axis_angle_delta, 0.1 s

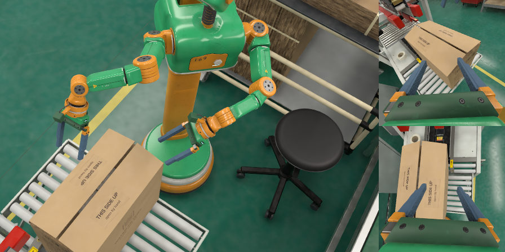R 380 -509 1103, 46 -26 -85, -71 -68 -18, 80. L 422 -208 1078, 11 -83 -54, -99 -7 -11, 80. Camera 1079 -425 2481, -46 20 -87, 21 97 11

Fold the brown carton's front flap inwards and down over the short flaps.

done
